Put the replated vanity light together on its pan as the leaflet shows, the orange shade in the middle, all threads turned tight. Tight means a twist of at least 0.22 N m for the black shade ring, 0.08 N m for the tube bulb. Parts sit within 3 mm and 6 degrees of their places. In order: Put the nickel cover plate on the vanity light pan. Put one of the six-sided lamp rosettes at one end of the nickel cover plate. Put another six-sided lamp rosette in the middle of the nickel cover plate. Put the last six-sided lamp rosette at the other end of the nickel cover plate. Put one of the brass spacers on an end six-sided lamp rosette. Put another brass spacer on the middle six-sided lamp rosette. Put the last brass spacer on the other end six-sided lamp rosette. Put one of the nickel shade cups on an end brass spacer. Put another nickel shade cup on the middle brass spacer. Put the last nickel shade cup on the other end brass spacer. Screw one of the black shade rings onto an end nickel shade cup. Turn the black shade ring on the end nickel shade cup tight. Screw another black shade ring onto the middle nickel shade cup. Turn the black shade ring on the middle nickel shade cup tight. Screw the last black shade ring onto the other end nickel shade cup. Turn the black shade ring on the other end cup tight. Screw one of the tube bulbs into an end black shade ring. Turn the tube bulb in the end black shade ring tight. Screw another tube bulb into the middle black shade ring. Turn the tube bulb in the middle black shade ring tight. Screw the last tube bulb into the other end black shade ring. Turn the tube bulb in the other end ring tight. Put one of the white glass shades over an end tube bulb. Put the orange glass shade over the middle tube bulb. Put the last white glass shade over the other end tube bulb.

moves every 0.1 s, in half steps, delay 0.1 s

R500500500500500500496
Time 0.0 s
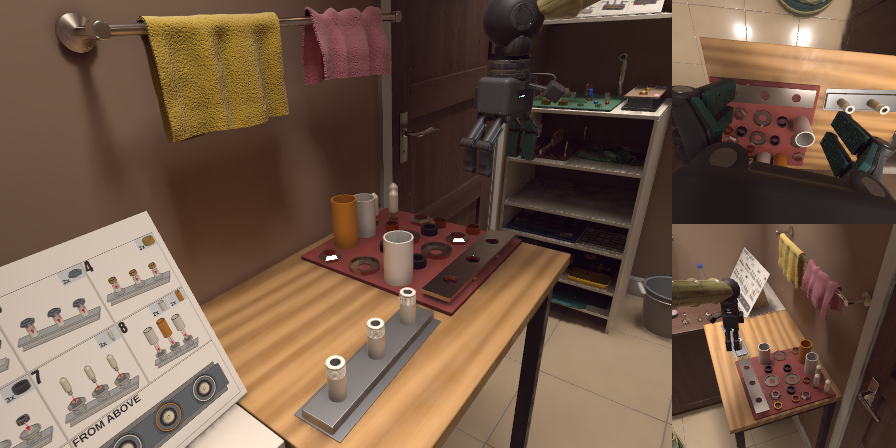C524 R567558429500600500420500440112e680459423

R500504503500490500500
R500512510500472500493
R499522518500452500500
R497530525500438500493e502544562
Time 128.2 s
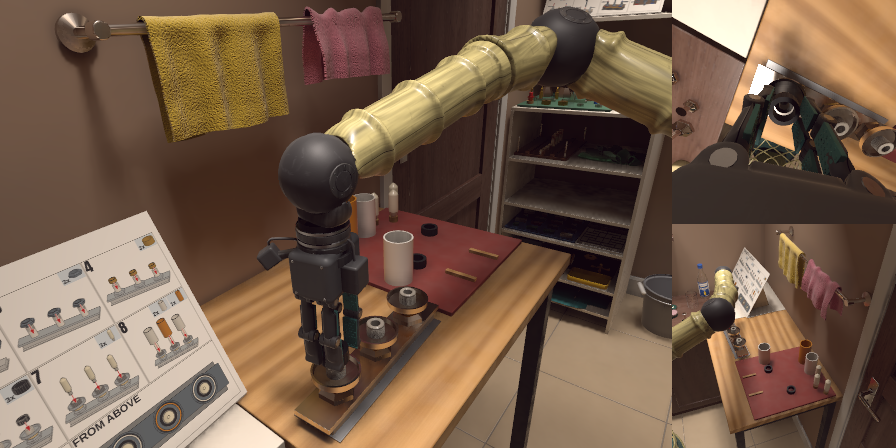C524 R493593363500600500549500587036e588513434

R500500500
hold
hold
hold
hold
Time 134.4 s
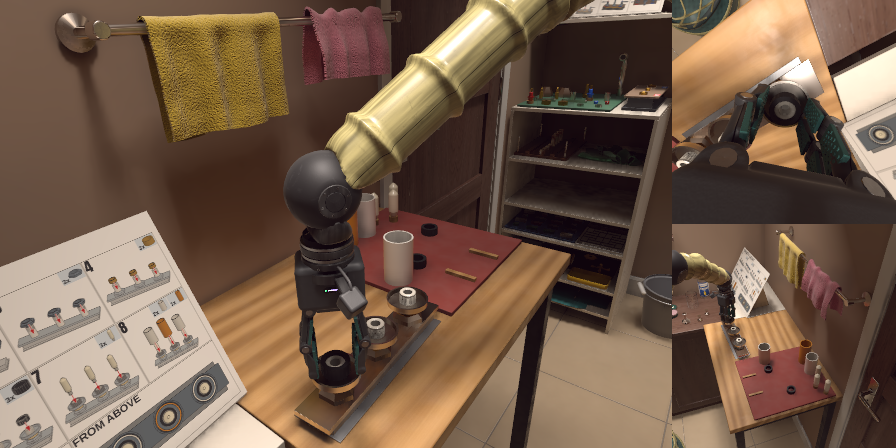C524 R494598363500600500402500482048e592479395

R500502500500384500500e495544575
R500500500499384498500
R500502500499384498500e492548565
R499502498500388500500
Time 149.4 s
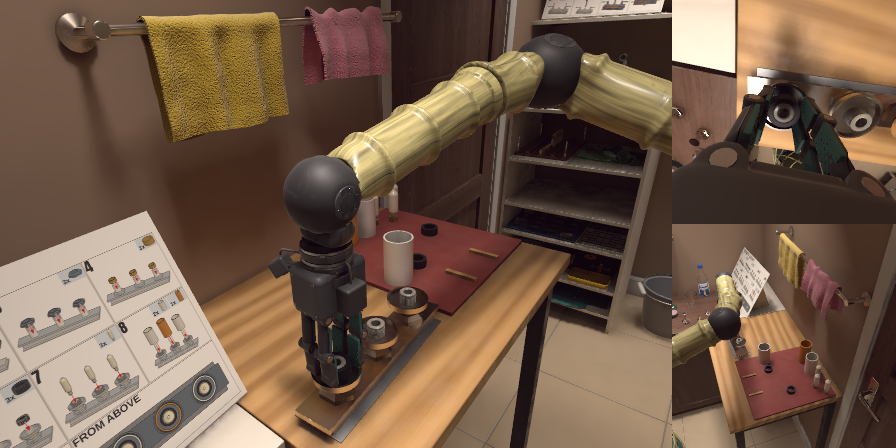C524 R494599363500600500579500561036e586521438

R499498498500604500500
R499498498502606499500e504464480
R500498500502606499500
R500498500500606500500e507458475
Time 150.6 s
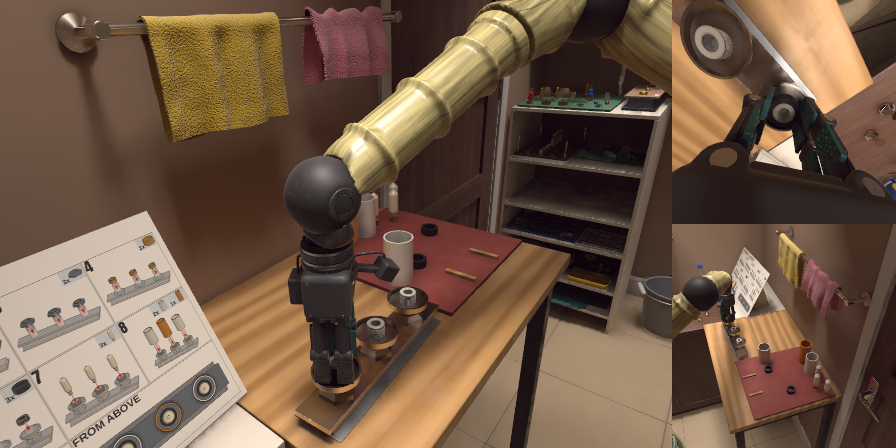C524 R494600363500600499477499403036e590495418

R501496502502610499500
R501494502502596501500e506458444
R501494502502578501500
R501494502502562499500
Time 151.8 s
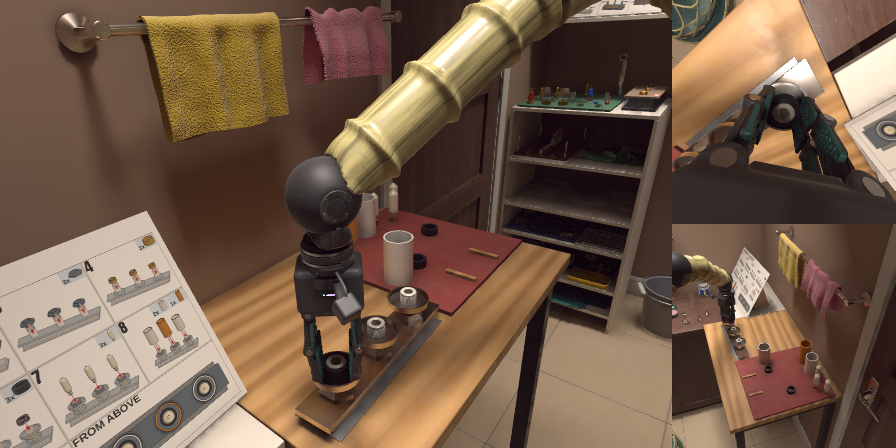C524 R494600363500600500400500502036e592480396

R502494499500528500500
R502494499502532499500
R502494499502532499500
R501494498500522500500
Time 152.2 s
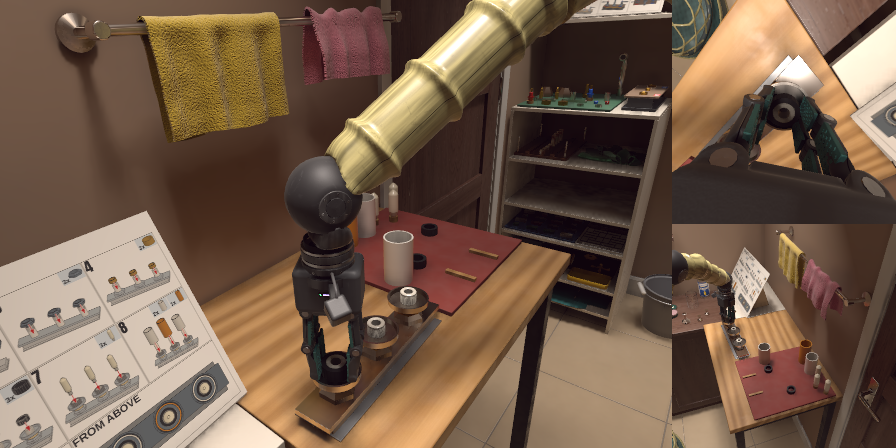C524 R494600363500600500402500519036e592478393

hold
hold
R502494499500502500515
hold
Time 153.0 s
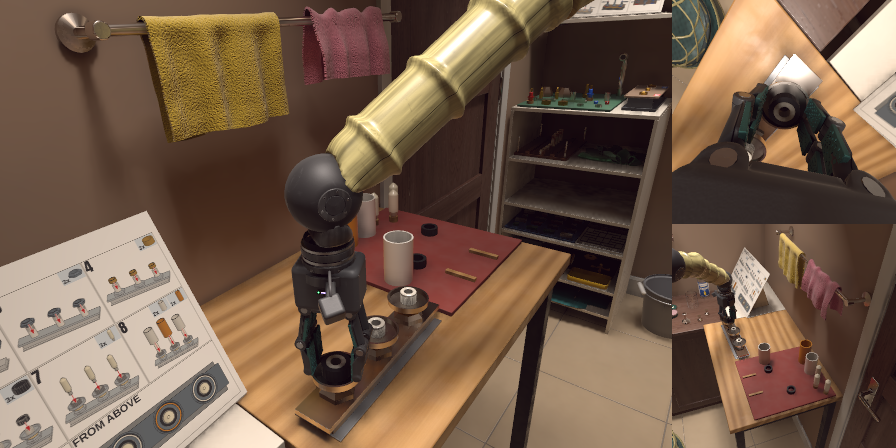C524 R494599363500600500403500526051e592477390

hold
R501474504e510494512
R507450515500496500500
R521444544500490500500
R534454571499484498500
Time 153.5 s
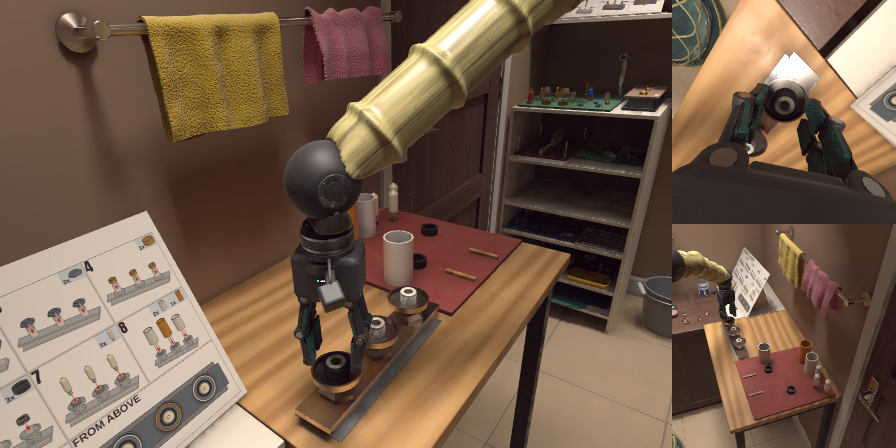C524 R494594365500600500403499525051e595475393

R539472588499480498500e550486575
R542486598500478500500e550494583
R544496599500476500500e549498579
R544496599499476498500e550502575
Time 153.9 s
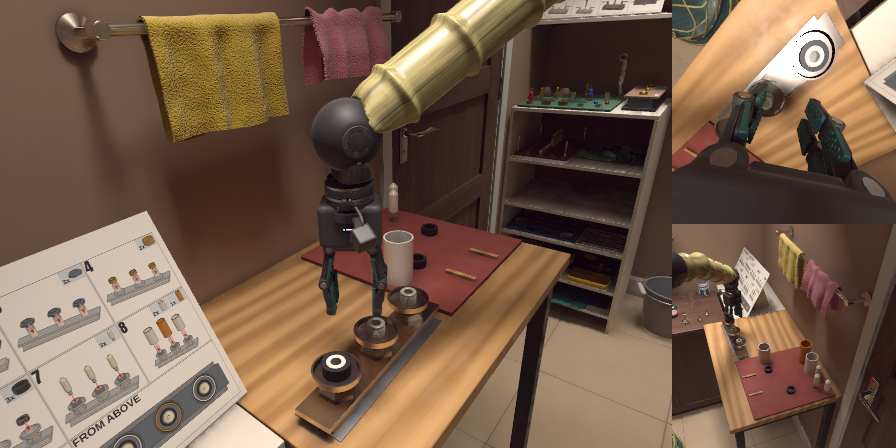C524 R503587383500600500401500511051e606472407

R543496596499478498500e549504573
R544498598502478499500e553506572
R546498599502476499500e554510569
R546498599501476498500e556512567
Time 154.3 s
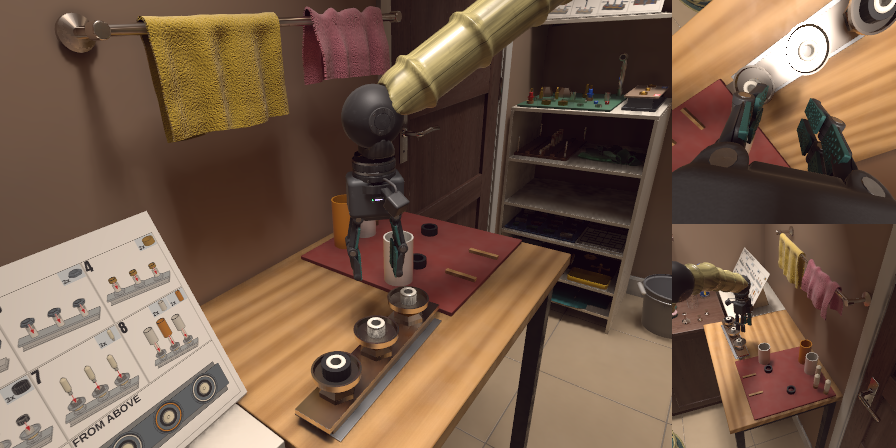C524 R512586405499600500400499493051e617472424

R544496598499478498500e555514565
R541496596500478500500e554516563
R544498599502476499500e558518560
R546498599502476499500e557522558
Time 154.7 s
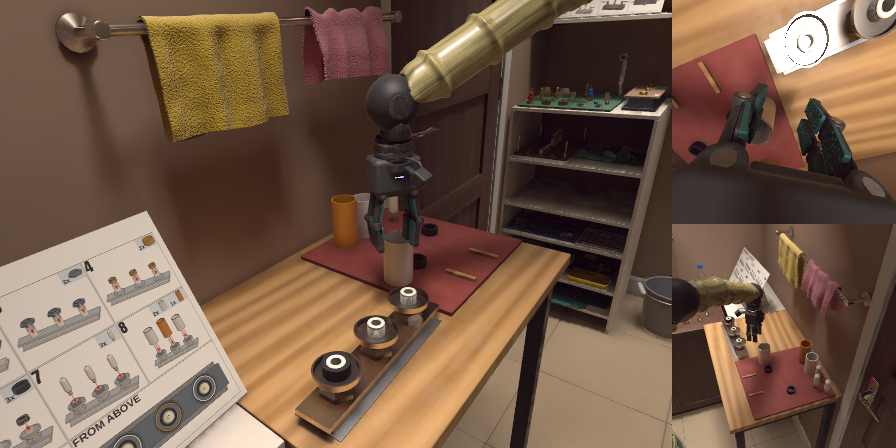C524 R522586427500600499403499475051e630476439

R543498596500478500500e556524554
R544496598499478498500e555524550
R544496598501478498500e554526548
R544498598502478499500e554528547
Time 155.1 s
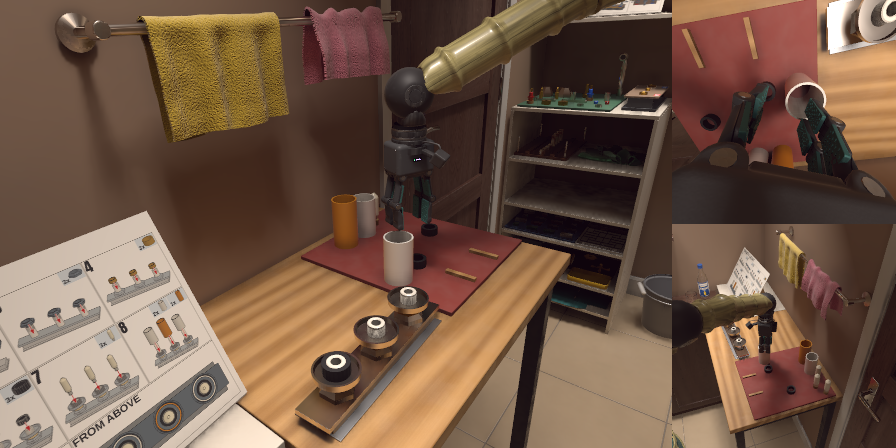C524 R532585449500600499409499458051e643481452

R544500598502476499500e553530545
R543502596502478499500e549530539
R540510590500480500500e543532537
R540518584500480500500e538534535
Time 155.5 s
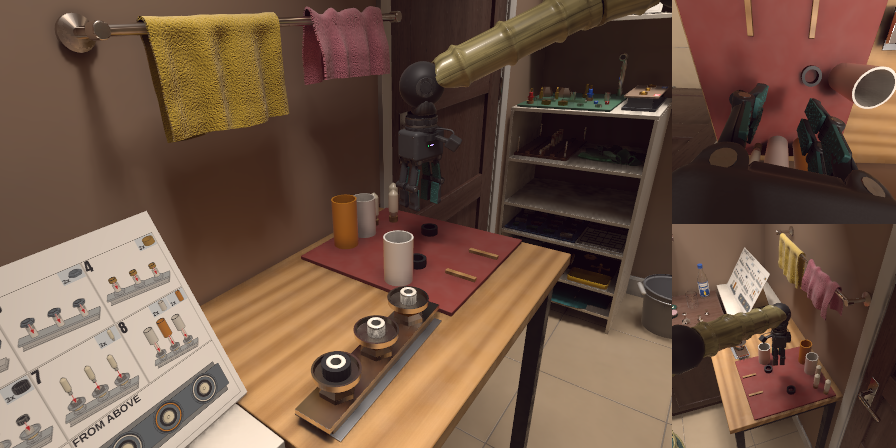C524 R542585470500600500418500443051e655488462

R533530574502482499500e528532529
R527542561502486499500e516534526
R519554542502490499500e507532523
R512560528502492499503e499528519
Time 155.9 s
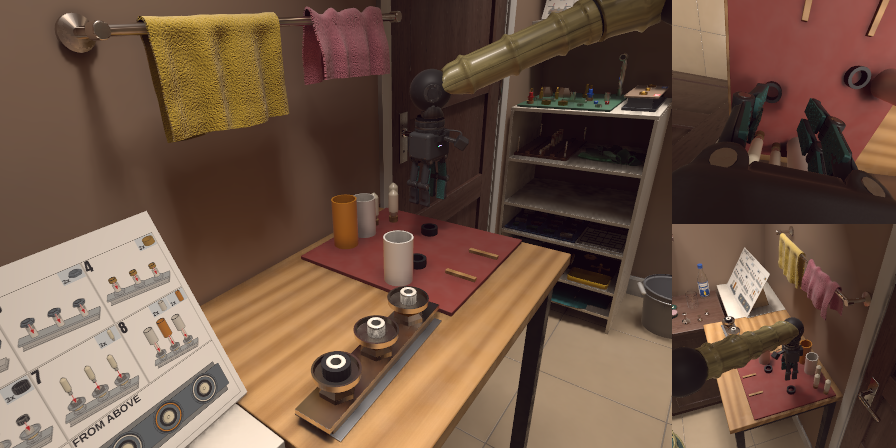C524 R549592487500600500427499432051e662496469

R508552512
R503540503
R499520498
R499506498
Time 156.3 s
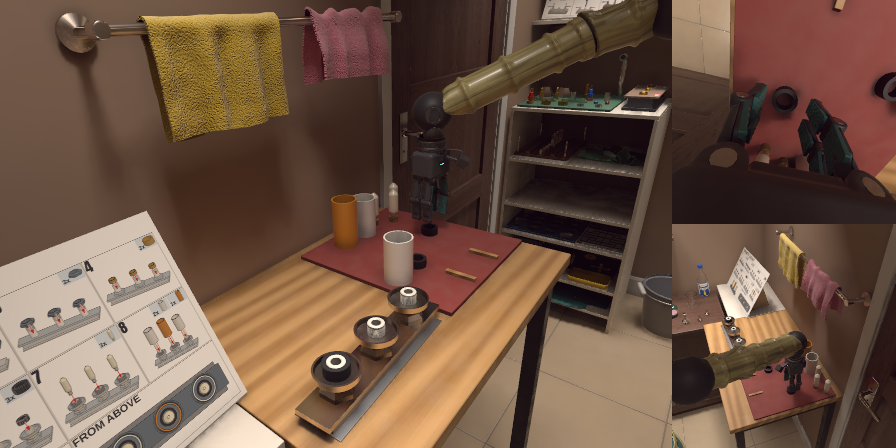C524 R551603492500600500429500429054e661501472

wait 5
R499498498
hold
hold
R499500498
hold
hold
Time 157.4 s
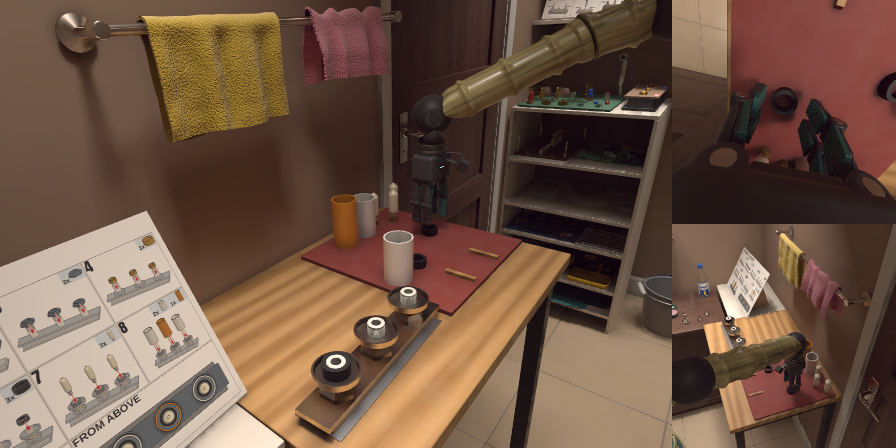C524 R551604491500600500429500429054e661501472

hold
R499498498
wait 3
R499514498
R498530499
R498534499
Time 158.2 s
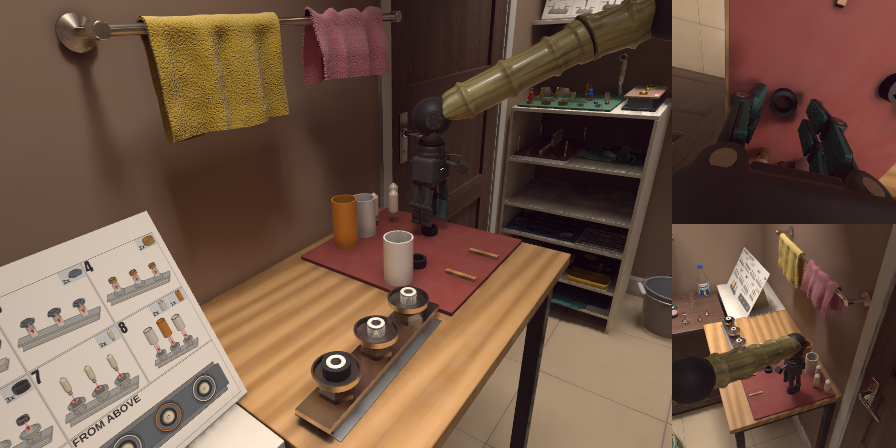C524 R551606491500600500429500429054e661501473

R500526500e496516507
R502514499
hold
R499498498
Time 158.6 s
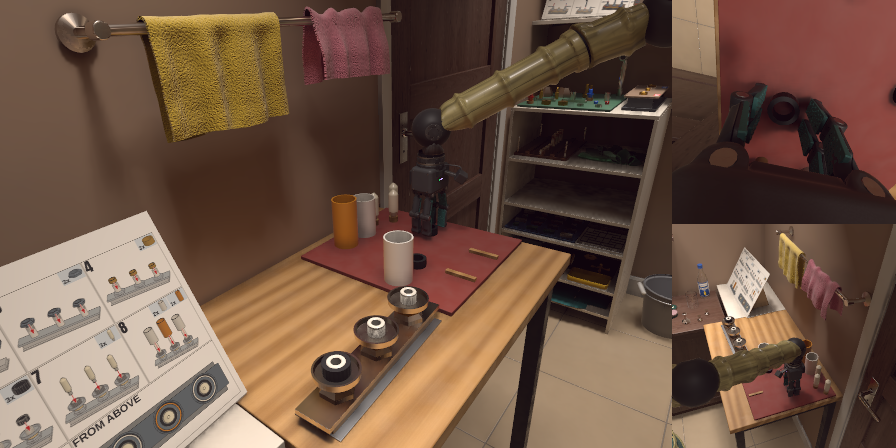C524 R551611491500600500429500429054e659504474

R499498498500500500472
hold
hold
hold
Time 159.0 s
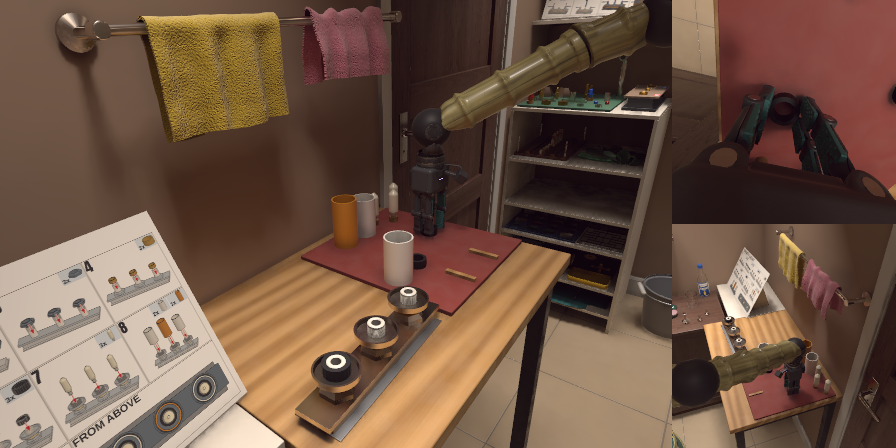C524 R551611491500600500429500430036e659504474

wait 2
R499472496500498500500
R495442491500494500500
R489420472500478500500e511476488
R481416451499462498500e507476488
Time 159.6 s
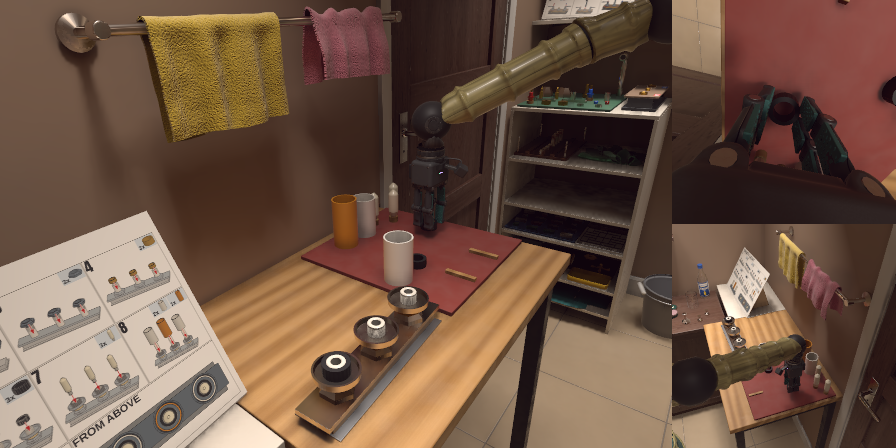C524 R551605491500600500431500428036e660501473

R473428431499446498500e496480487
R467444416500432500500e486486488
R464460408500426500500e478492490
R464472407498426499500e471496492
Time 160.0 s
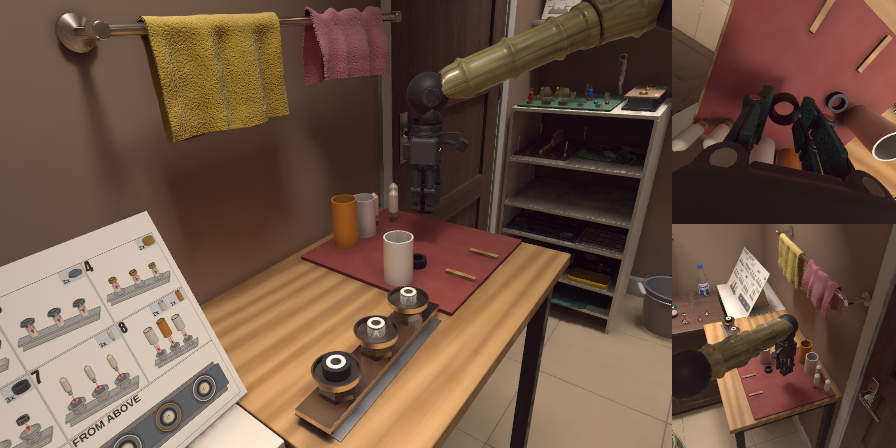C524 R545589476500600501464501407036e660497470

R462482409498426499500e467502493
R463486411498426501500e465504494
R464486408498426501500e462504493
R464486407498426501500e459504489
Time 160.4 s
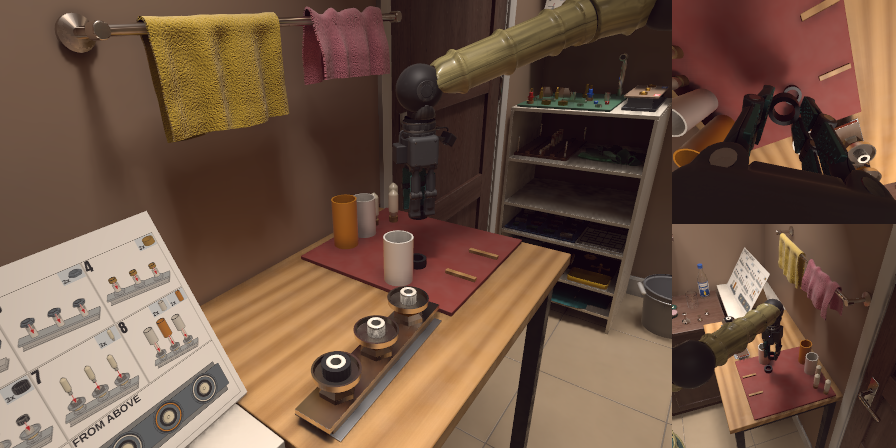C524 R537585456500600500521500402036e653496468

R464486407498426501500e457506488
R464488407498426501500e454506487
R464486408500426500500e452506485
R466488408500426500500e449508484
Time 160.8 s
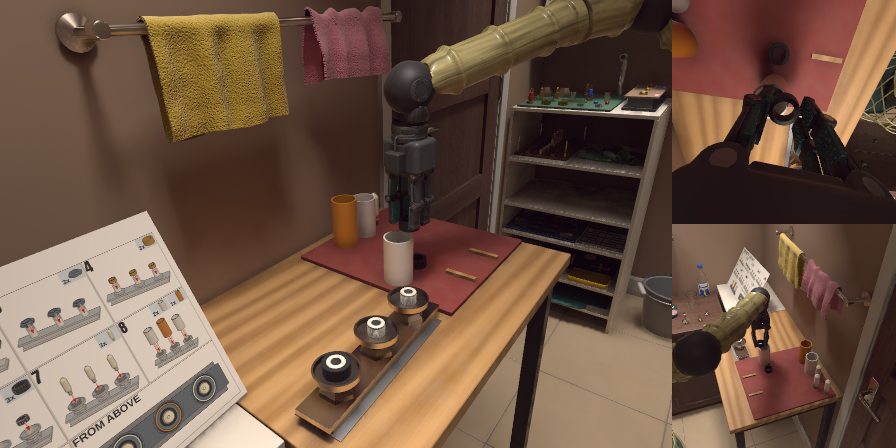C524 R529582436500600500571500429036e643497465

R464486408498426501500e447508483
R465488410498426501500e444510481
R465488410498426501500e443510477
R464490407500424500500e440514474
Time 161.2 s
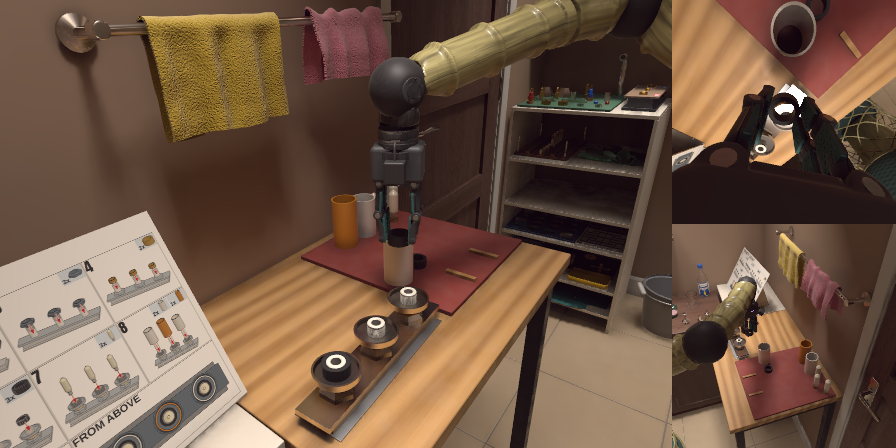C524 R522579415500600500598500479036e631498461

R464496407500426500500e438516473
R465506412498430501500e438520475
R468518420498434501500e443524475
R473534431498444501500e448528478
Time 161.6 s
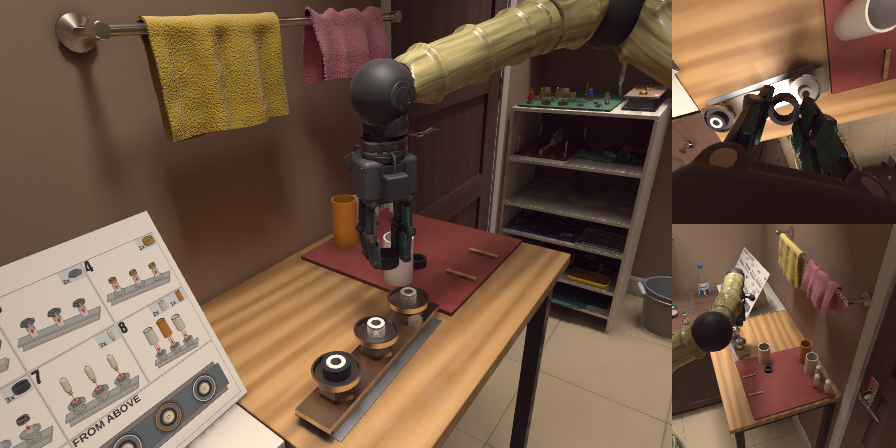C524 R514578395500600500594500535036e617502454

R482546447498458501500e456530486
R488552466500472500500e467530493
R495550483501484502500e479526500
R498540492
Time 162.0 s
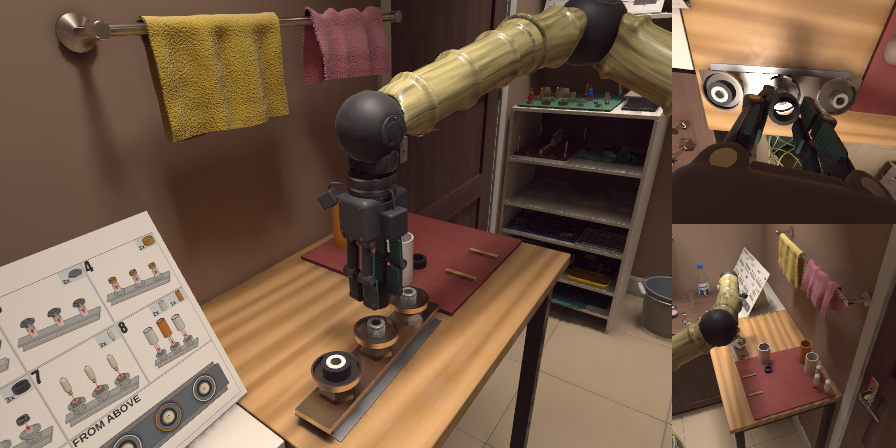C524 R509587383501600500577499564036e607508451

R501522498
hold
hold
hold
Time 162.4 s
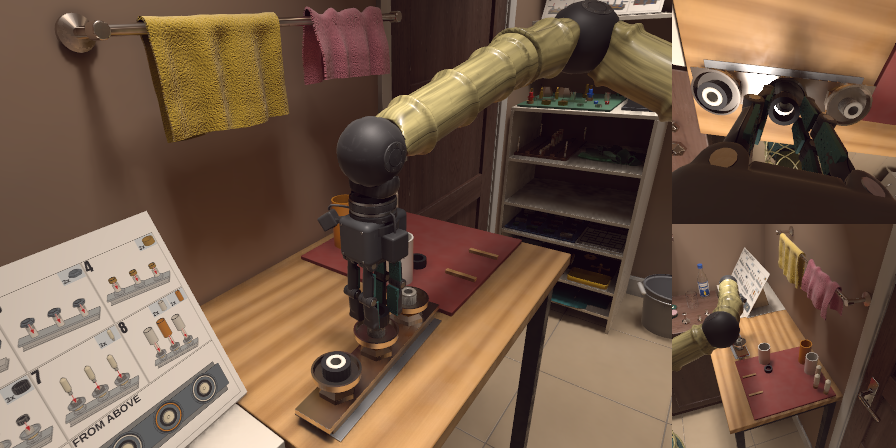C524 R509593382500600500575500566036e605510451

hold
hold
R499500498
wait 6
R500502500
R501506502
R501510502
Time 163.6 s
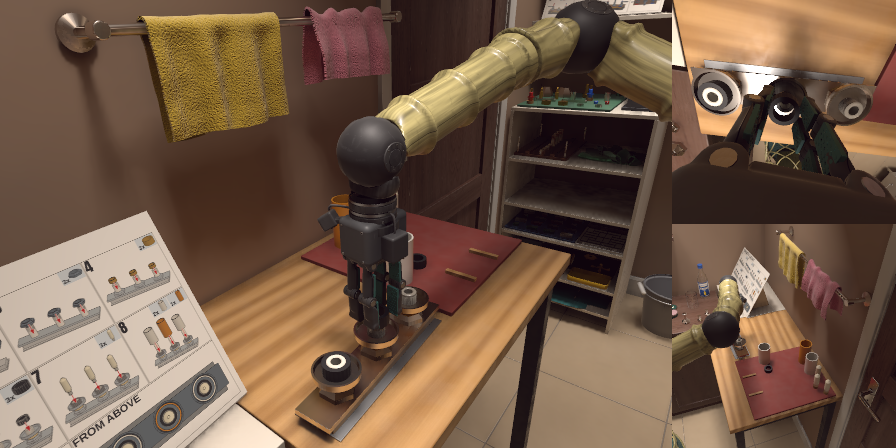C524 R509593382500600500575500566036e605510451

R501510502
R500510500
R500514500
R500512500
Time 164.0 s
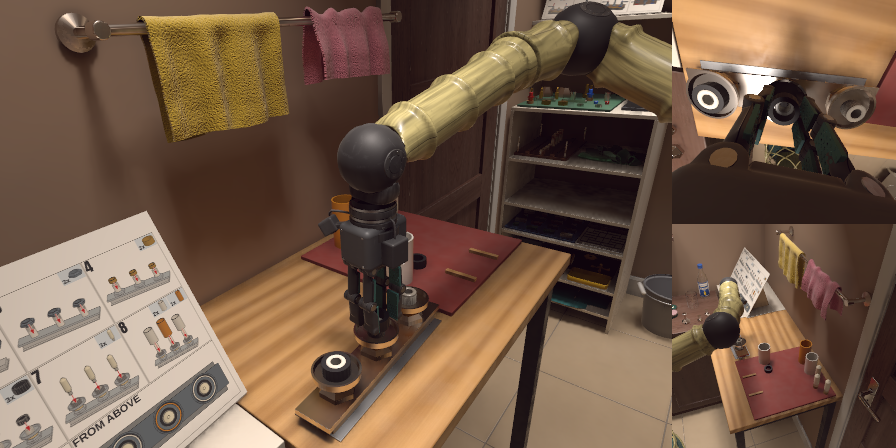C524 R509596383500600500575500566036e605511451

R502510499
R501510498
R499510498
R500500500
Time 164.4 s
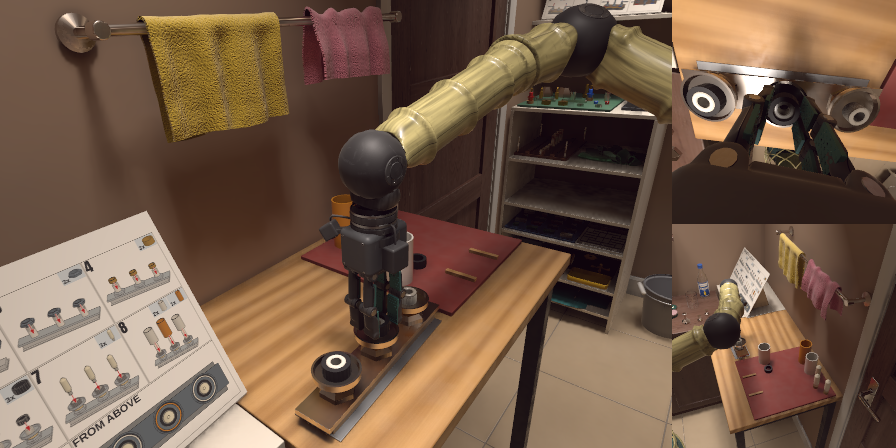C524 R509597383499600500575500566036e605512451

R499500498
hold
hold
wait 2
R499502498500526500500
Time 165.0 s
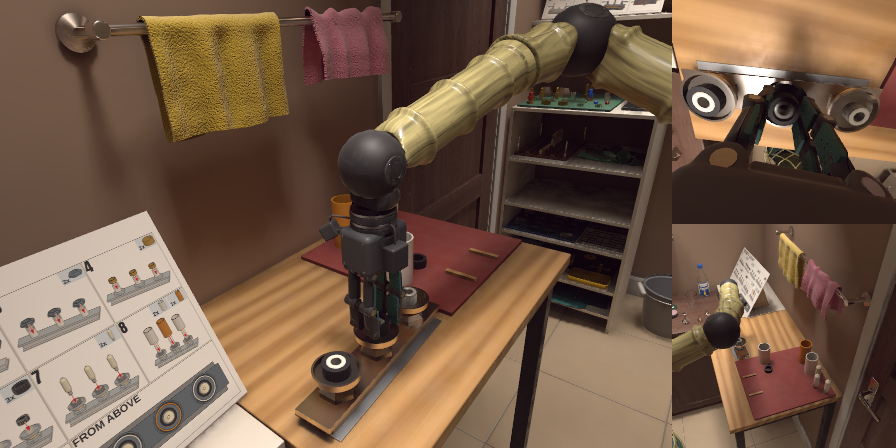C524 R509597383500600500575500566036e605512451

R499504498500556500500
R501504498500582500500e501474483
R501504498500598500500
R501504498500606500500e500462473
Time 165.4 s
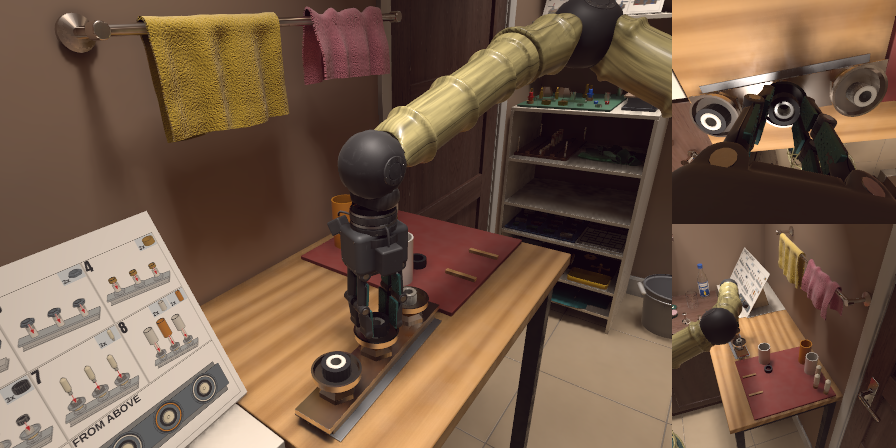C524 R509597383500600500594500534036e605507449

R501504498500606500500
R501504498500608500500e502456466
R501502498500610500500
R501502498500612500500e501452456
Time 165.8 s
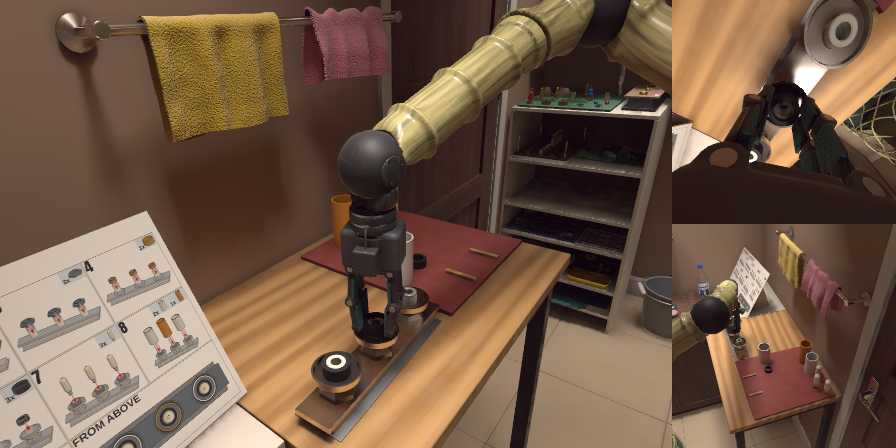C524 R509598383500600500589500455036e605498442

R501502498502612499500
R502502499502612499500e500450446
R502502499500616500500
R502502499502618499500e498448432
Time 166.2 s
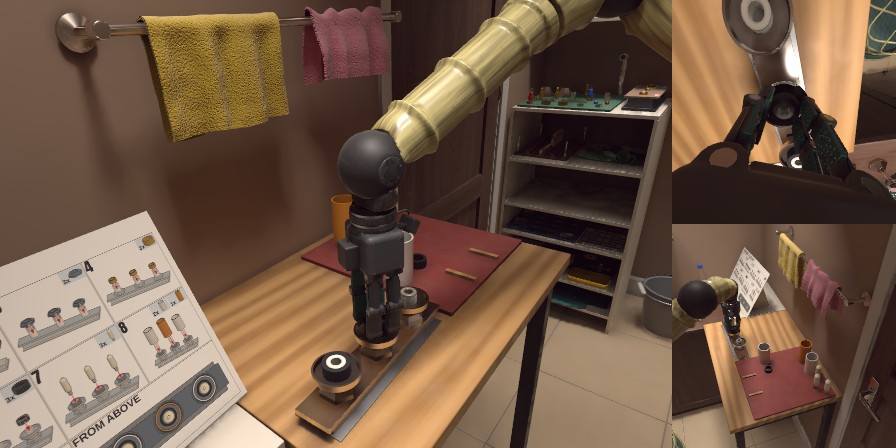C524 R509598383500600500525500403036e606488432

R501502498501616498500
R501500498500616500500
R503500497502618499500e496454418
R504500499502618499500
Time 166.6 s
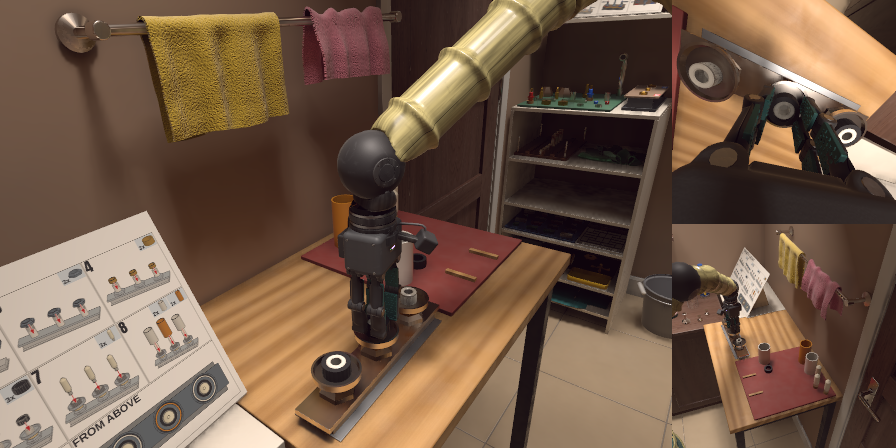C524 R509598383500600499441499420036e606476416

R504500499500616500500
R502500499501618498500e492468404
R502500499501618498500
R502498499502606499500
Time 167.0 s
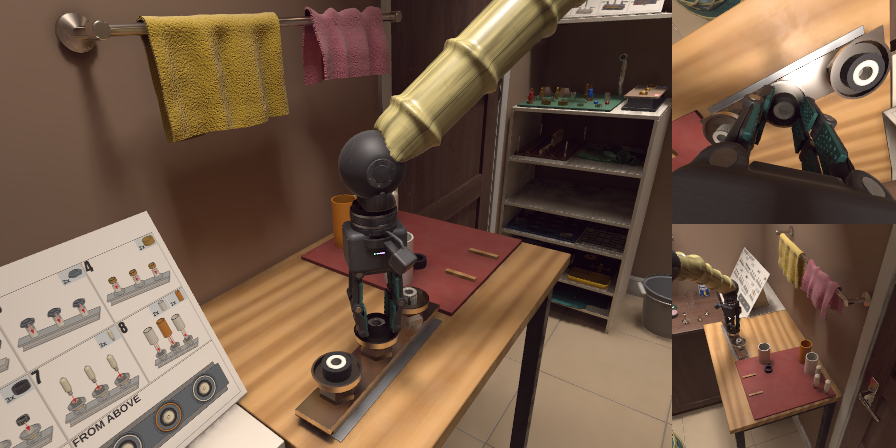C524 R509598383500600499400500496036e605469397

R502498499502584499500e492486423
R502498499501558498500
R502498499501528498500
hold
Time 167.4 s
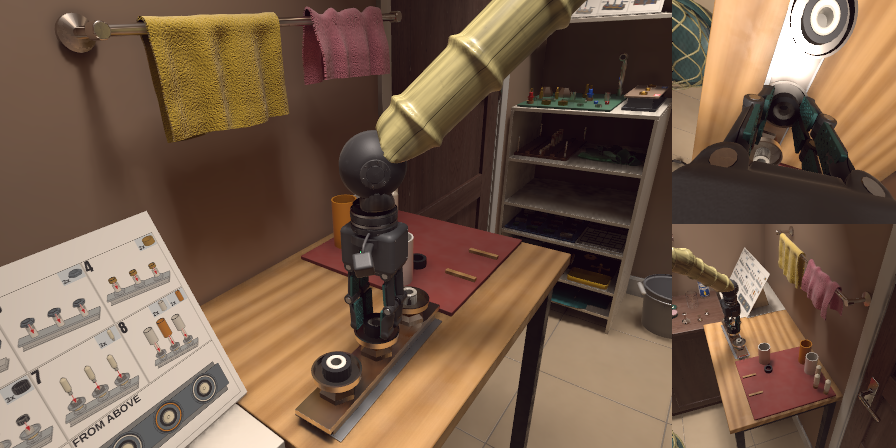C524 R509598383500600499418500558036e603465382

hold
R502498499500470500512
R500498500500438500500e506508555
R501500502499412498500
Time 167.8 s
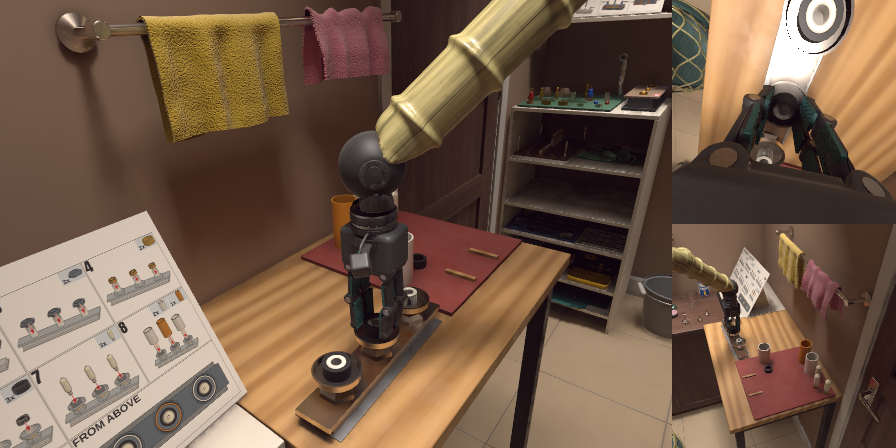C524 R509598383500600500416500554041e603465382

R500502500499392498500e505524593
R499500498500386500500
R500500500500384500500e505534594
R500500500500384500500
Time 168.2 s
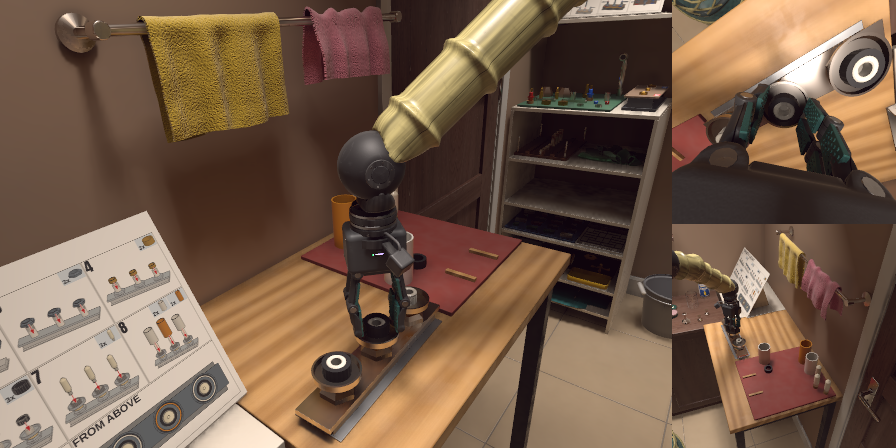C524 R509598383500600500402500480048e605469400

R498502501498384501500e503542587
R500502500499384498500e502548583
R500500500500384500500
R499500498500384500500e500550571
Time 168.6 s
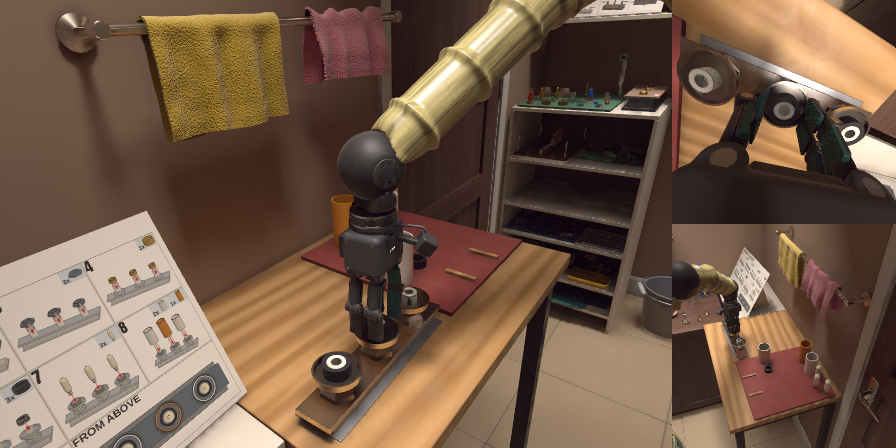C524 R509598383500600500455500411048e606479420

R499500498500384500500
R500502500499388498500e497552559
R500502500499390498500
R500502500500390500500e498552549
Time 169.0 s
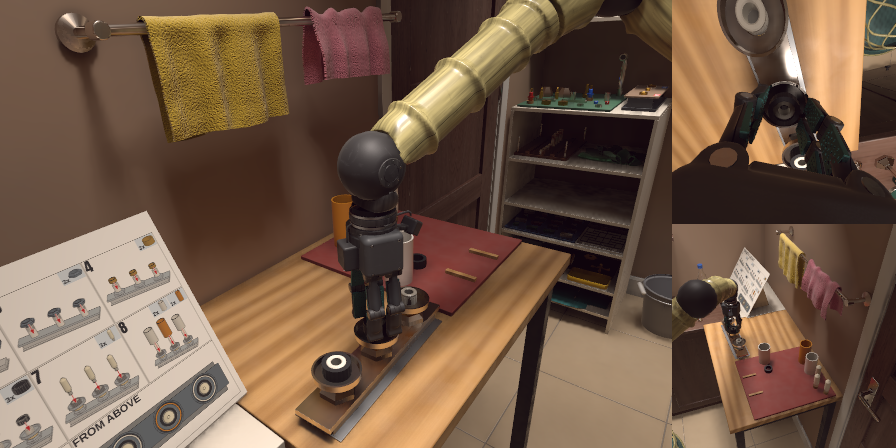C524 R509598383500600500541500409048e605490434

R501502498500390500500
R499502498498392501500e499548540
R499500498498392499500
R500500500499394498500e497546532
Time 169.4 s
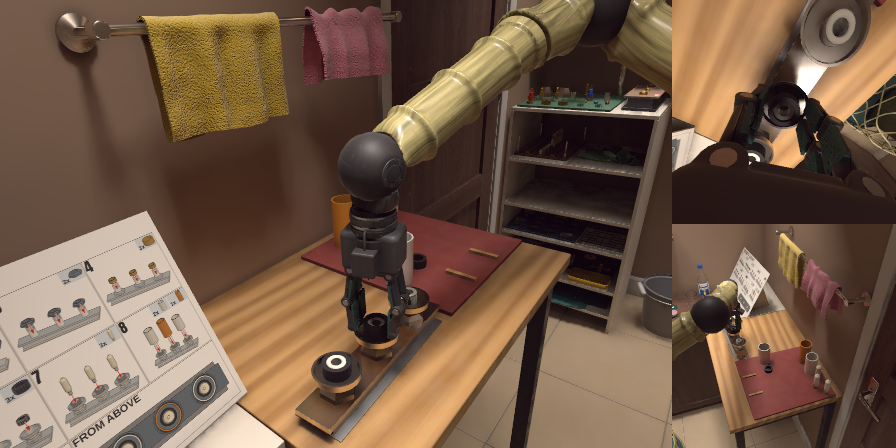C524 R509598383500600500595500470048e605501444

R500500500500394500500
R500502500500396500500e497542526
R501500498500394500500
R499502498500394500500e496540522
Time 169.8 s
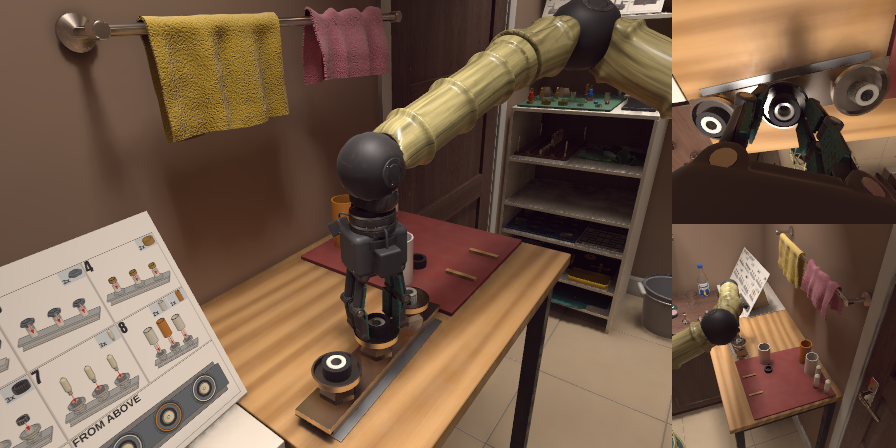C524 R509598383500600500587500549048e604510450

R499500498500394500500
R500502500500398500500e497538518
R500500500500412500500
R502500499499432498478e497524509
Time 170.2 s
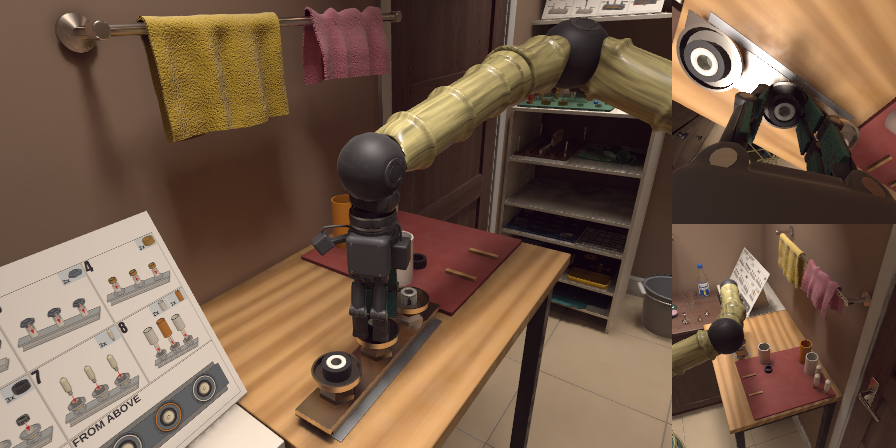C524 R509598383500600500526500597048e604518454

R501500498499460498500
hold
hold
hold
